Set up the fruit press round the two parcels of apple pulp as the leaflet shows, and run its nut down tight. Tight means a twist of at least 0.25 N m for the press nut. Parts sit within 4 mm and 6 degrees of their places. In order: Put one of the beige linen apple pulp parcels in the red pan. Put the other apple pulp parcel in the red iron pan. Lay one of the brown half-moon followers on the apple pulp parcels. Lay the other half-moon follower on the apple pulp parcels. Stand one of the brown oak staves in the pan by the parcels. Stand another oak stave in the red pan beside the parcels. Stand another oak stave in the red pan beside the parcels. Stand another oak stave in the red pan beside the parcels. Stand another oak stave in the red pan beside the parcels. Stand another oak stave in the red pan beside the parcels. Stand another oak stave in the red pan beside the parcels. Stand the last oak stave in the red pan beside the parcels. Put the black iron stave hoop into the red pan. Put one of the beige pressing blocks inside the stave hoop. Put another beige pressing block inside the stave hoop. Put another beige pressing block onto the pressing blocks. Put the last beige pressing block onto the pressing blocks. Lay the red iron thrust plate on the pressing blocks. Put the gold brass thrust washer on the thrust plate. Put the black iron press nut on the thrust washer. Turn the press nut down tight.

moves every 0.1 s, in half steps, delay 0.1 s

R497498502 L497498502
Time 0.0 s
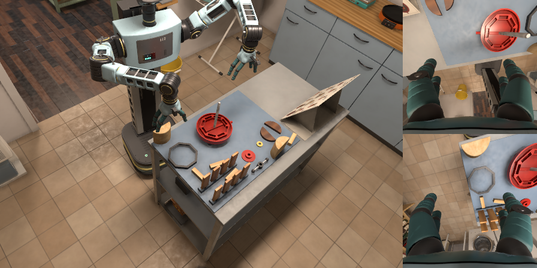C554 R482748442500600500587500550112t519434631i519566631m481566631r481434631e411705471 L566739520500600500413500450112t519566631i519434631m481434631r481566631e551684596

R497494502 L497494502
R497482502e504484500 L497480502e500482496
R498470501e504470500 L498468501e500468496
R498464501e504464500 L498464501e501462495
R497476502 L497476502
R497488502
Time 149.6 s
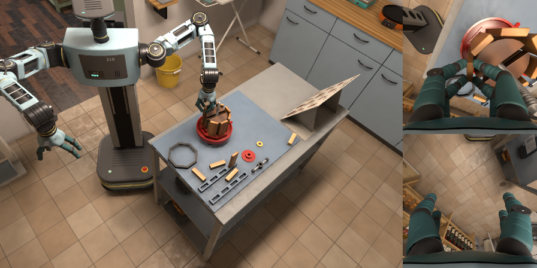C554 R382743392500600500599500512112t519434631i519566631m481566631r481434631e329699447 L524780493499600500597500474006t519511630i519489631m481489630r481511630e510707566

L498512501
L498510501
hold
hold
hold
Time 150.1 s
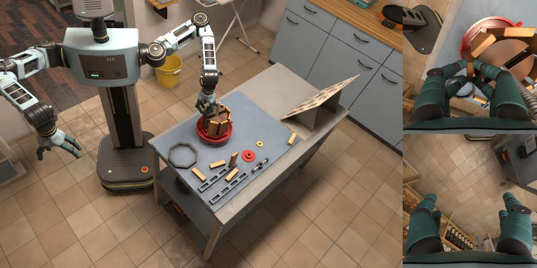C554 R382743392500600500599500512112t519434631i519566631m481566631r481434631e329699447 L524782493500600500597500474006t519511630i519489631m481489630r481511630e511707566

Lt500490496i500517492m500515493r500485493
Lt500497499i500506498m500505498r500495498
Lt500501500i500499500m500499500r500501500
Lt500503500i500497500m500497500r500503500
Lt500505500i500495500m500495500r500505500
Lt500508500i500491500m500492500r500508500
Li500493500
Lt500504500
hold
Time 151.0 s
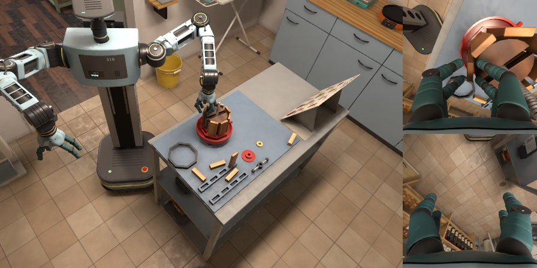C554 R382743392500600500599500512112t519434631i519566631m481566631r481434631e329699447 L524782493500600500597500474023t519520631i519481631m481481631r481519631e511707566

hold
L497494502
L495478503
L491458500500502500500
L478440485500506500500e503504498
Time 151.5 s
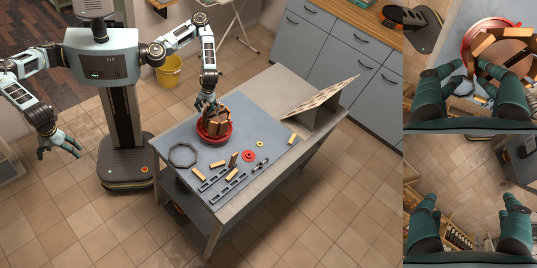C554 R382743392500600500599500512112t519434631i519566631m481566631r481434631e329699447 L523780493500600500597500474026t519521631i519479631m481479631r481521631e510707566

L464432461500512500500e522512478
L461452423500518500500e553522435
L471480388500524500500e577534396
L503502372500528500500
L540508369500530500500
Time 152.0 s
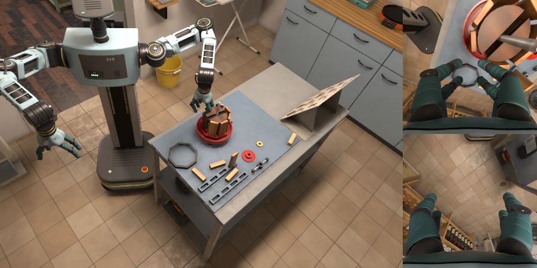C554 R382743393500600500599500512112t519434631i519566631m481566631r481434631e330699447 L518771479500600500593500463026t519521631i519479631m481479631r481521631e517710558

L574508379500532500500
L595506393497534499500
L607506402497534499500
L613506408496534498500
L616506408498532497500
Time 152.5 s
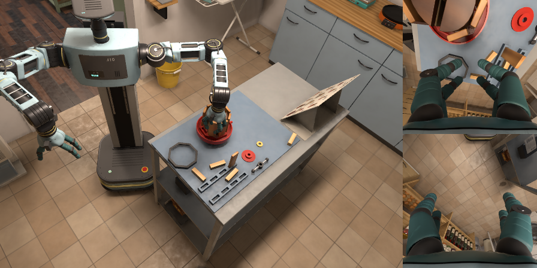C554 R382743392500600500599500512112t519434631i519566631m481566631r481434631e329699447 L535772455498600501582502442026t519521631i519479631m481479631r481521631e527720533

L616508408497530495500
L609522412499526494500
L597540424499522494500
L565558449500514496500
L536562475499508494500
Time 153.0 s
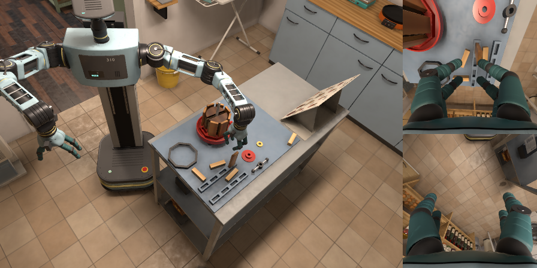C554 R382743392500600500599500512112t519434631i519566631m481566631r481434631e329699447 L558777436498600500569502428026t519521631i519479631m481479631r481521631e526731507

L512546493499504494500
hold
hold
hold
hold
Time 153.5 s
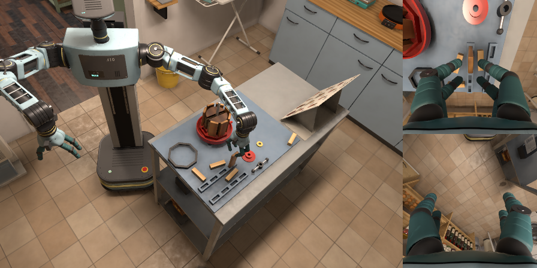C554 R382743392500600500599500512112t519434631i519566631m481566631r481434631e329699447 L561785434500600500567500426026t519521631i519479631m481479631r481521631e524734501

L498516501
L498534501
L497542499
L498536501
L498522501
